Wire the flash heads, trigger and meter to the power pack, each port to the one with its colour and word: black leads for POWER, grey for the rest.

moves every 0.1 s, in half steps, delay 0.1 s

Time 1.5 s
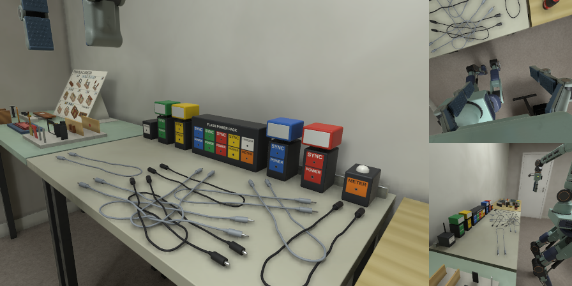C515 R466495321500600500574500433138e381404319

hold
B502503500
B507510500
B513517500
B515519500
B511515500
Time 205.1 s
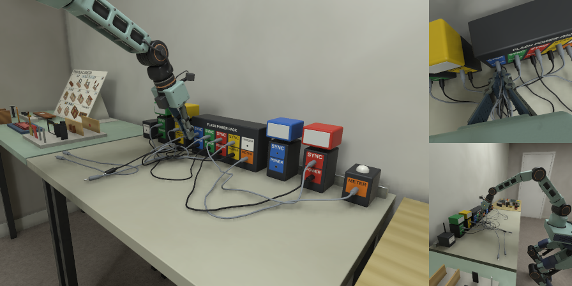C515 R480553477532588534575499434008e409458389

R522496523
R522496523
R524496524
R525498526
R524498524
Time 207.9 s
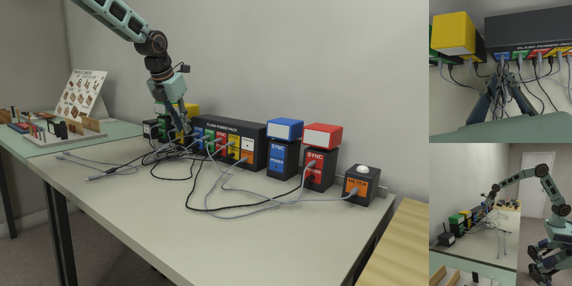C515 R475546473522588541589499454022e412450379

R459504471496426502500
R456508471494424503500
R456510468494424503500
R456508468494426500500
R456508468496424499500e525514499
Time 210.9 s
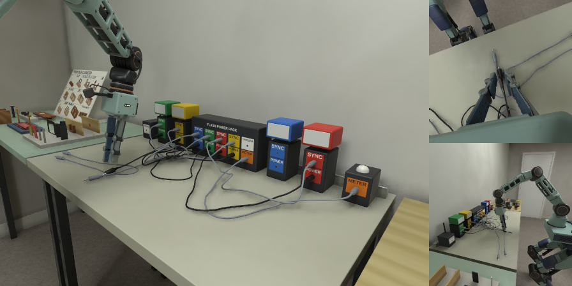C515 R429563440484597483429500570022e427455374

R500522500
R500512500
hold
R500502500
hold
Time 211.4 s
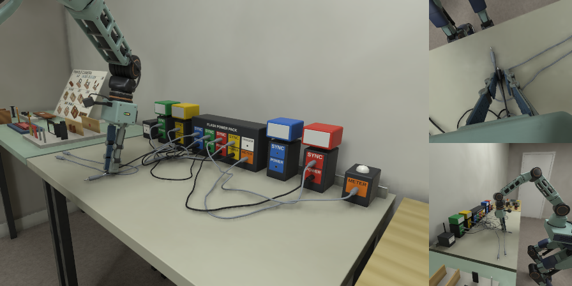C515 R428568440484597484429500570022e428457376

hold
hold
R500502500500500500478
hold
hold
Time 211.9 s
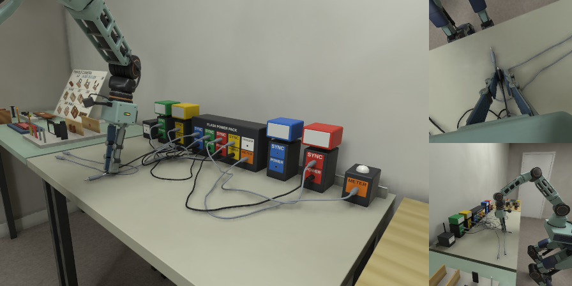C515 R429568440485597484429501570015e428457376

hold
hold
hold
hold
hold
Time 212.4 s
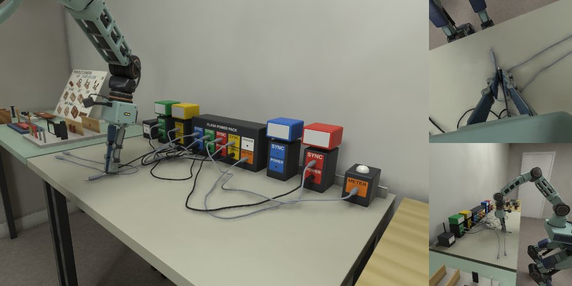C515 R428568440485597484429501570013e428457376

R500500500
R500494500
R500486500500502500500
R503472500500508500500
R508462500499516501500
R514456499499526501500
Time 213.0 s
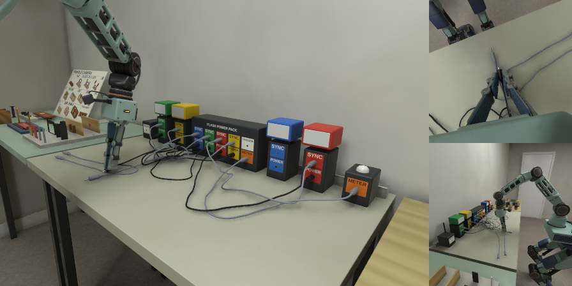C515 R429565440484597484431501572013e427455375

R518456498497534503500
R521452498497540503500
R524454497497544503500
R524454497499544504500
R524456497499544504500
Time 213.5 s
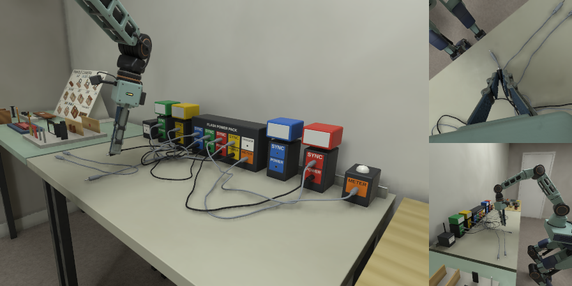C515 R434553439478597489458501591013e426451369

R527462497499546504500
R528466496500544503500
R531474493500544503500
R531480493500544503500
R534486493499544504500
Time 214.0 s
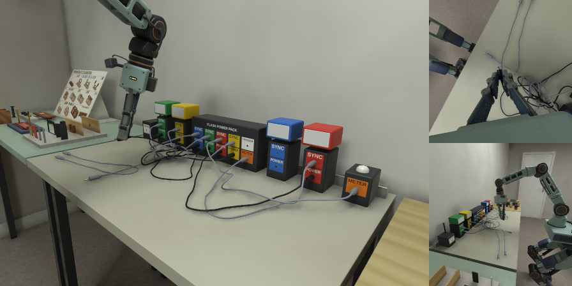C515 R441543438472596500498500600013e425448363

R534486493500544503500
R535488491500544503500
R533488490502544504500
R533488490503546503500
R533488490501546501500
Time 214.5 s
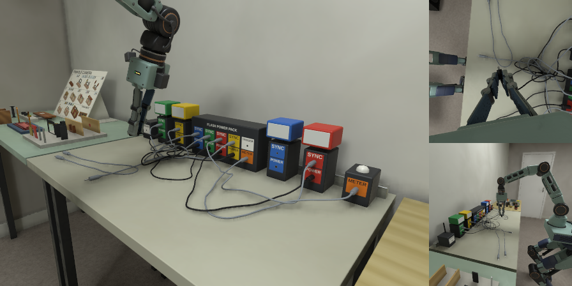C515 R450539436471595512539500592013e424445358

R533488490501544501500
R536488490502544504500
R536488490503544503500
R535490488501544501500
R538492485501546501500
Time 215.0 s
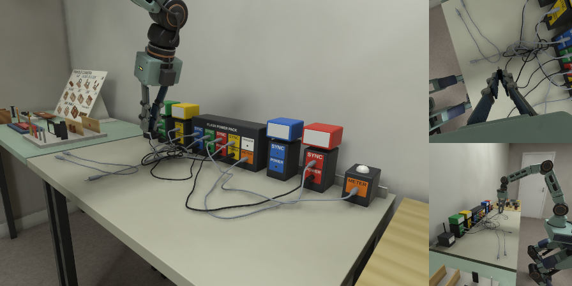C515 R459536433477594526573500568013e421442352

R543496482503546500500
R544502481504544501500
R547504478504544501500
R548506476503544500500
R550504475503544500500
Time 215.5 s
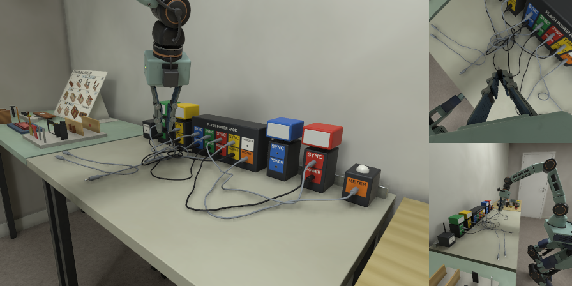C515 R471536428488592536595500531013e417439348

R550504475503544500500
R548506474503544500500
R548506476503546500500
R548504476503546500500
R548506476501542499500
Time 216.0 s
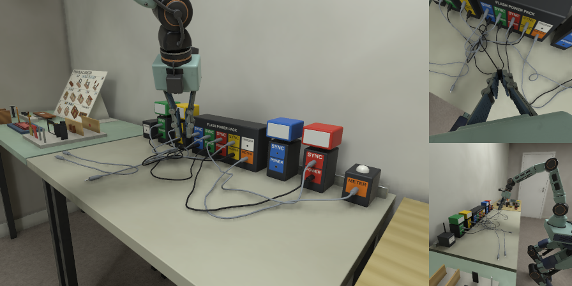C515 R484537421504591541599500490013e415438346

R553510478503540497500
R557514482503536497500
R562518486501530499500
R568522491501526499500
R573526494501522499500
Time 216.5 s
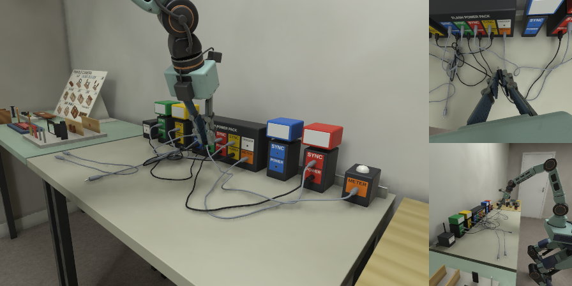C515 R499540416519590539590500456013e417439348

R573526494501520499500
R571526497501520499500
R568528499500518497500
R563528505500514497500
R553528513500510497500
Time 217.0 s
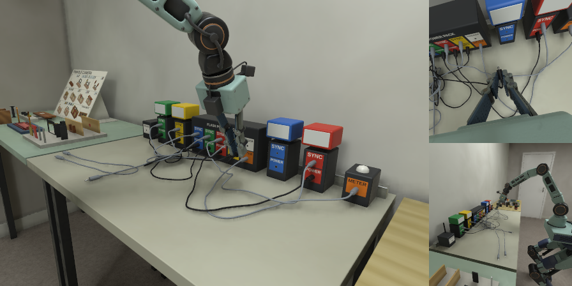C515 R518547415527590535580500440013e429446353

R545528516501508499500
R539528522
R538528526501502499500
R537528528500502497500
R535528527
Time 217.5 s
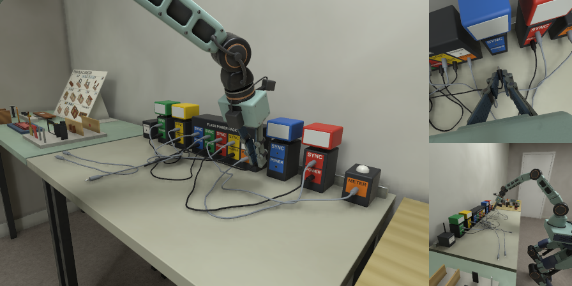C515 R530555420529589534576500435013e439456360

R531526523501502499500
R525520520501502499500
R518514516
R512508511
R506504505
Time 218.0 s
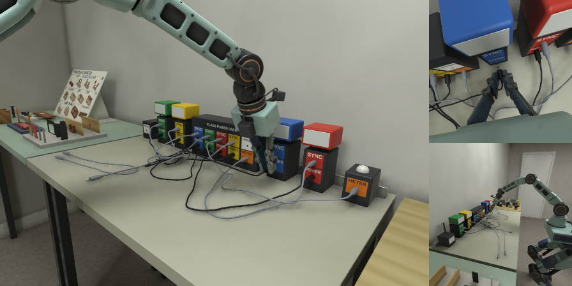C515 R538561426530589533575499434013e445464365

hold
hold
hold
R504500504501500499500
R508500510503500497500
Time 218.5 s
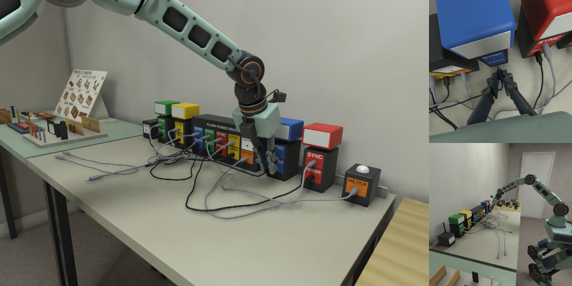C515 R539562426531589533575499434013e445465365

R509500511
R510498509501500499500
R510500509
R509500511
R511500512
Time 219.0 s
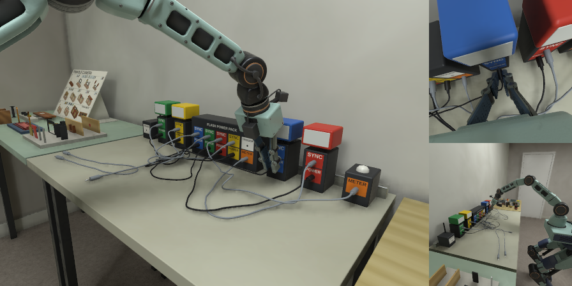C515 R541562429532588534575499433013e446467366

R511498515
R514498518
R515498522
hold
hold
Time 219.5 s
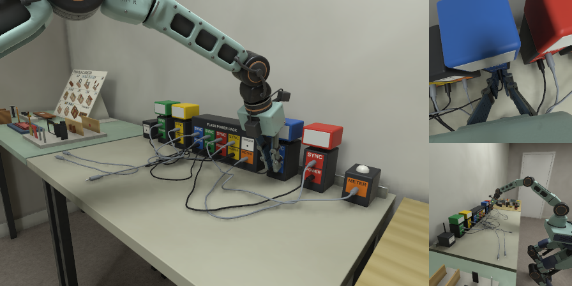C515 R542562430531589533575499433013e447470368

R508500510
R504500504
R501500501
R499500499
R499500499
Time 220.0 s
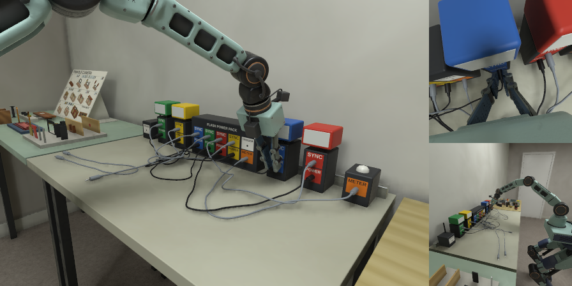C515 R542562430532588534575499433013e447469367

hold
hold
hold
R499500499500500500510
R499500499500500500509
hold
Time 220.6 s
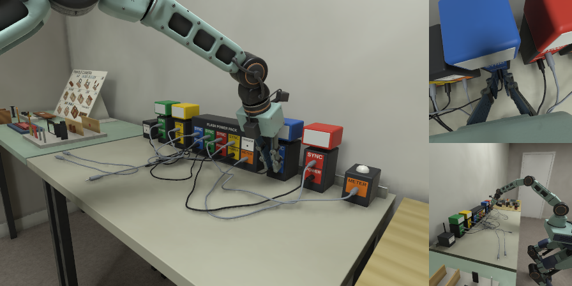C515 R541562430532588535575499433019e447468367

hold
hold
R497496497
R494488495
R488474489500494500500
R481464488500488500500
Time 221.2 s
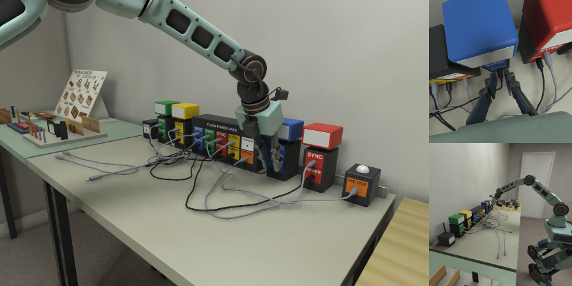C515 R541560429532588535575499434022e446467366

R473452489500474500500
R463448491499460501500
R452456494499448501500e498482463
R438470500499440501500
R424488504499436501500
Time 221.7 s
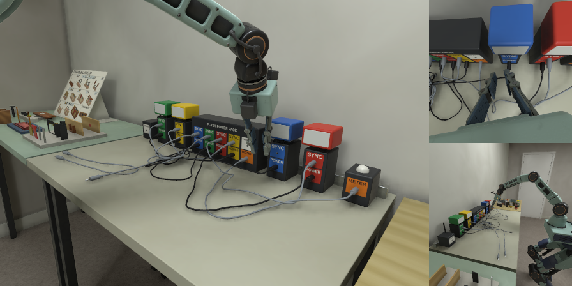C515 R530548427519588543593498462022e444460357

R414498503499434501500
R409506502499434501500
R408508503499434501500
R409508502499436501500
R409506502499436501500
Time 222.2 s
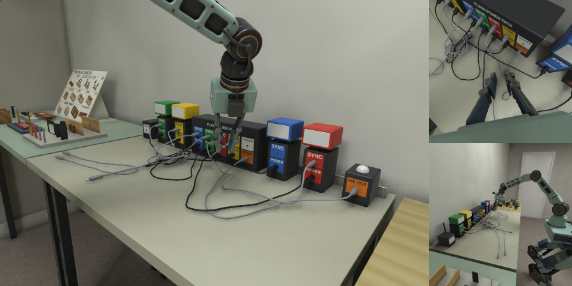C515 R507548428491589545597499522022e444458351

R411506503499436501500
R410508504499434501500
R408508503499434501500
R408508503499434499500
R409508502499436499500
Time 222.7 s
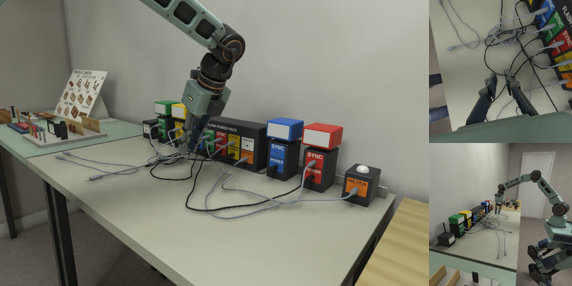C515 R482550428467590530567499574022e444458351

R409506502500436500500
R411506503499436501500
R411506503497436500500
R409508502499436499500
R411506500500436500500
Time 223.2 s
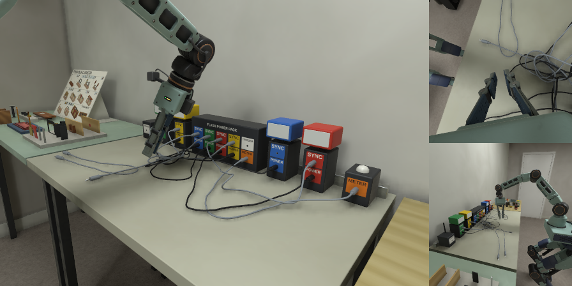C515 R458552429457590506513500599022e442458357

R412506501500436500500
R409508502499436499500
R409508502499436499500
R415508501501438499500
R425514502500442500500
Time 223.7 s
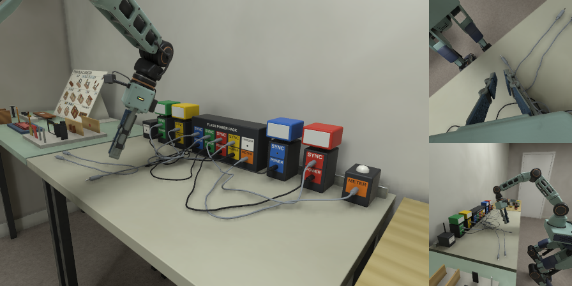C515 R434554430462591480454500589022e436457366

R442516501500452500500
R463518502500466500500
R479514500501478501500
hold
hold
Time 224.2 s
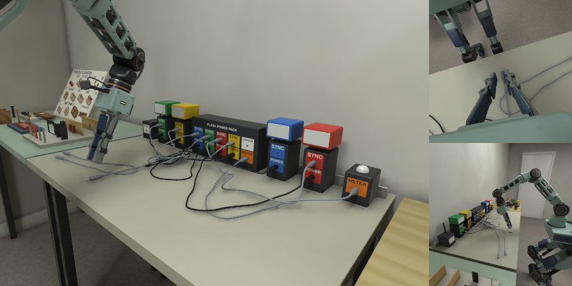C515 R422558430471591469426500568022e432458373

hold
hold
R500508500
R500518500
R500532500
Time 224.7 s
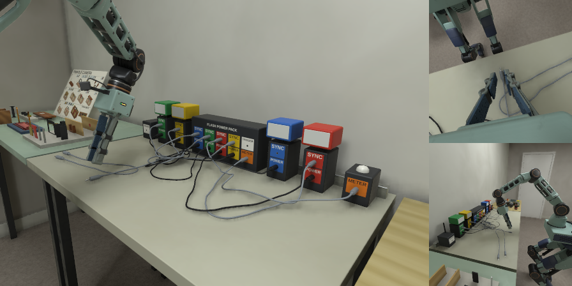C515 R422559430471591469427500568022e432458373

R499540499
R499540499
R500532500
R500522500
R500514500
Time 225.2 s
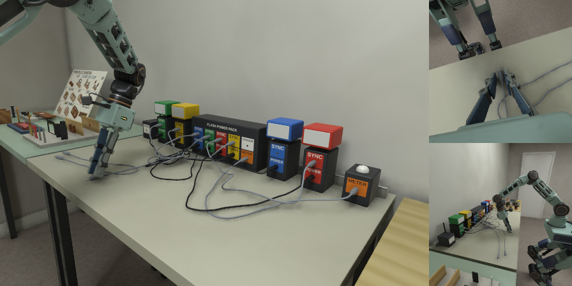C515 R422568430471591469427500568022e435462375

hold
hold
hold
R500500500500500500478
hold
hold
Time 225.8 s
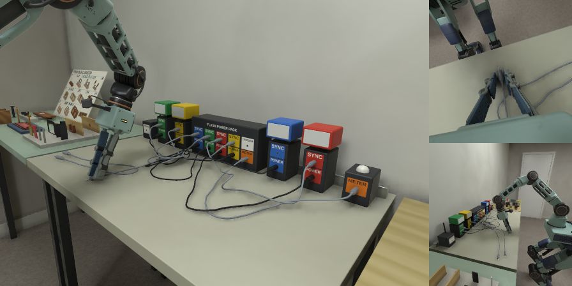C515 R422570430471591469427500568019e435463376

hold
hold
hold
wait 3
R500494500
R500488497
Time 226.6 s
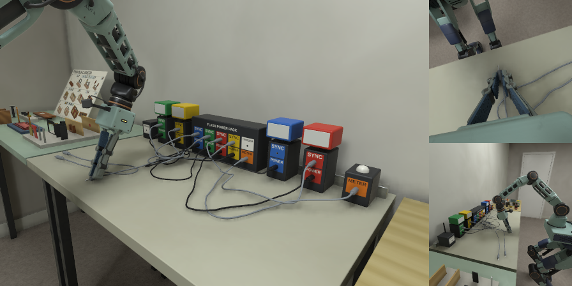C515 R422570430471591469427500568011e435463376

R497480492500502500500
R491474486500506500500
R486472477500508500500
R482472470500510500500
R481472464499510501500
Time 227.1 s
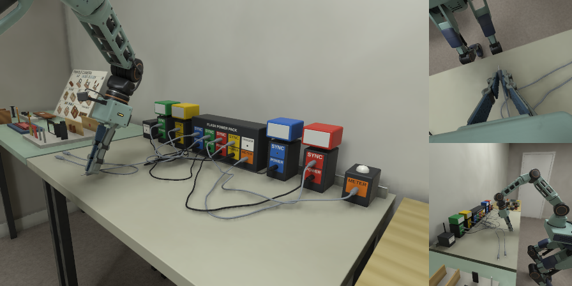C515 R420564427470591470429500570011e433458371

R481474464499512501500
R484476464497512500500
R485478462497512500500
R490480464499512501500
R493482464500510500500
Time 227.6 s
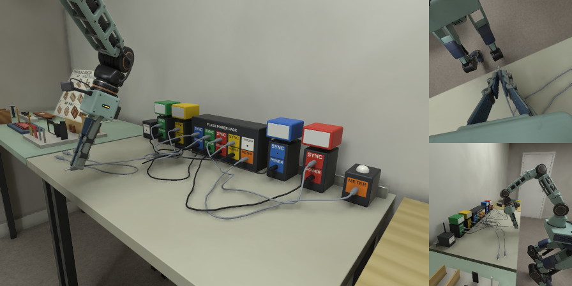C515 R416558417467591473437500578011e428449362

R493484464500510500500
R493484464499512501500
R494482462499512501500
R493482464499512501500
R493484466499510501500
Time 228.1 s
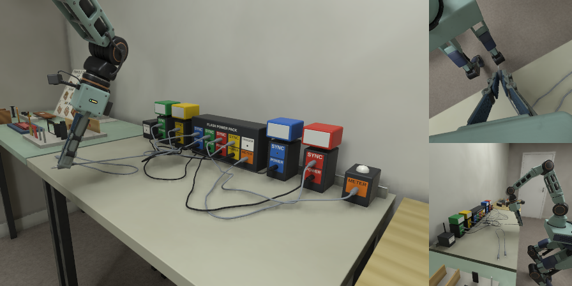C515 R414553408465591477446500584011e421442352

R494486471499508501500
R498490479499506499500
R496494486499504499500
hold
R500500497499500501500
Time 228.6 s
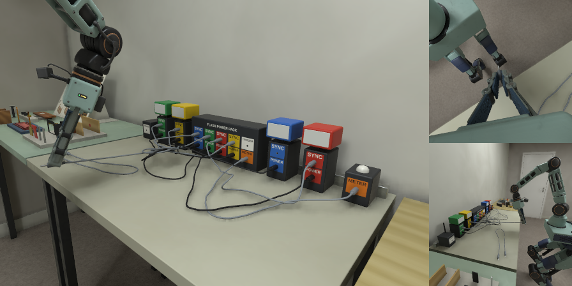C515 R413550401463591480452500588011e414438346

hold
hold
R503498500500506500500
R510496501500512500500
R523492505499520501500
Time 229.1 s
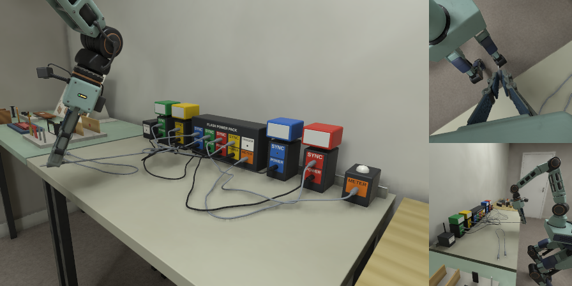C515 R413549401463591480454500589011e414438346

R533488508499528501500
R542484511500536500500
R546482509500542500500
R550480510500544500500
R549480512500544500500
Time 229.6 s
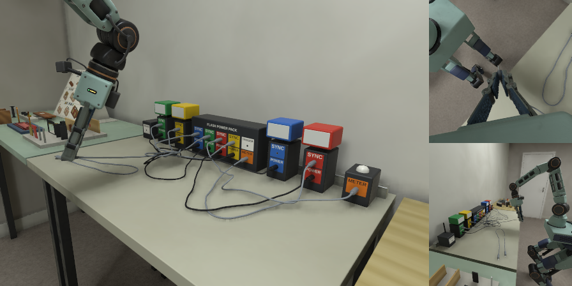C515 R422546403458590491480500598011e414437343

R546480512500542500500
R547482510499542499500
R549482512499544499500
R549480512500544500500
R550480510500542500500
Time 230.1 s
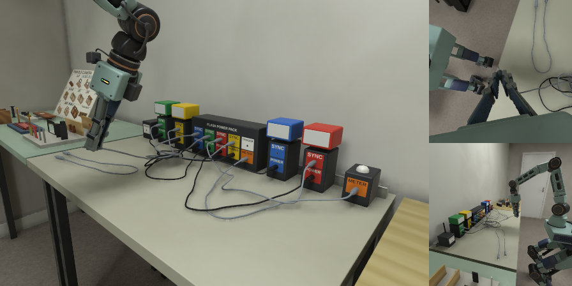C515 R435541406458590508521501598011e414437341

R549482512500542500500
R549482512501544499500
R549482512501544499500
R549486509500542500500
R549492509500542500500
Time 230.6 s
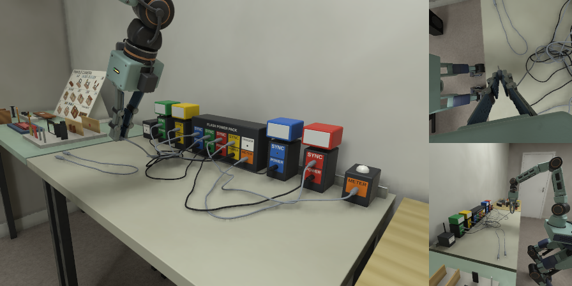C515 R448535409465590525558500582011e413436338

R549494509500544500500
R549494509500544500500
R551496509501544499500
R550496507501542499500
R550496507500542500500
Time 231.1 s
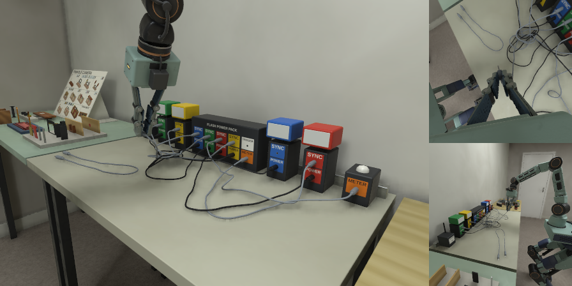C515 R462534411477590537585500552011e413436338

R550496507499544499500
R549496509499544499500
R550496507501544499500
R553496507501544499500
R550498507500542497500
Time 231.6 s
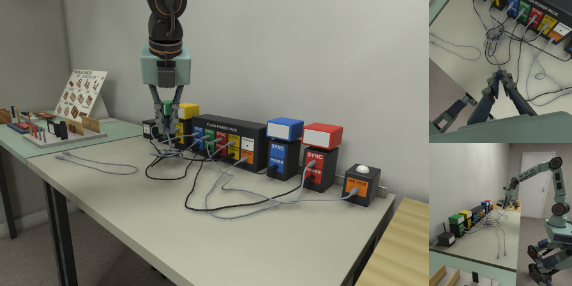C515 R475533413494590543599500514011e412436338

R553500507499540499500
R560504506500540500500
R567512504501538499500
R572516504501536499500
R578518503499536499500
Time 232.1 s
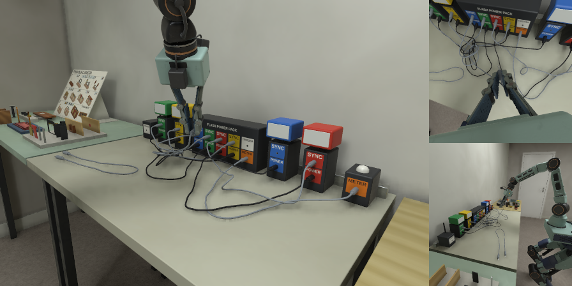C515 R491534415510590542597500476011e415437341

R577520502499534499500
R575520503500534497500
R574520502501532499500
R571520505501528499500
R566522508500522497500
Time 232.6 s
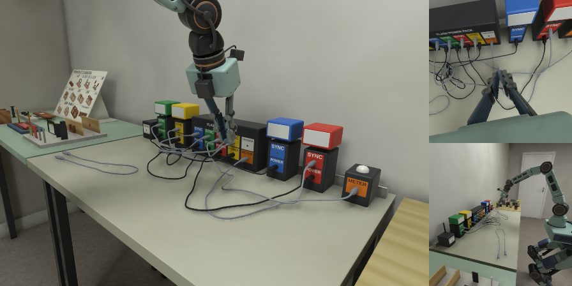C515 R511539415523590537585500447011e426443347

R556522513500516497500
R550522516499510499500
R548522519500506500500
R545522519501504499500
R542522519501504499500
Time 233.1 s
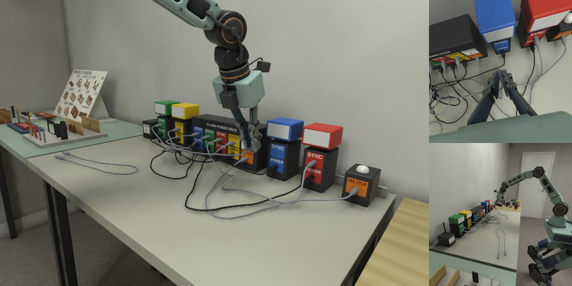C515 R527545419528590533577500436011e436452355

R541522521500504497500
R534522520
R528516517
R519510512500502500500
R512508508
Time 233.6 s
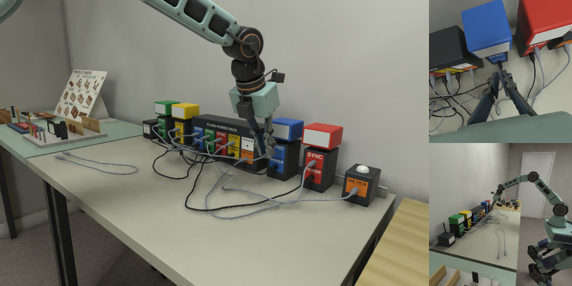C515 R536551424529590532575499434011e443461360

hold
hold
hold
R500500500
R503500503
R508500510
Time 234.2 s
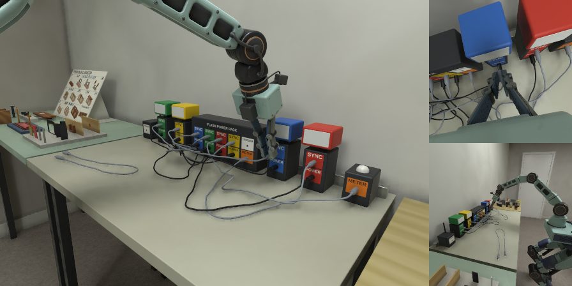C515 R538552425529590532574499433011e444462361

R511502512
R512500514
R512500511
R512500511
R511500512
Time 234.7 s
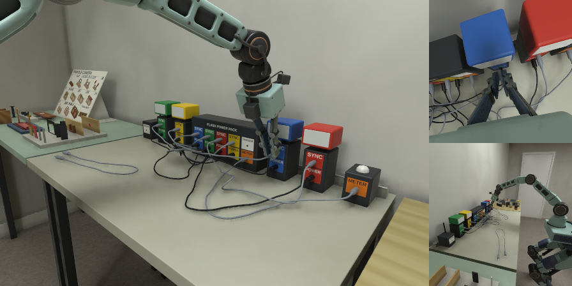C515 R540552428529590532574499433011e446466363

R511498515
R512498516
R515498519
R515498519
R512498516
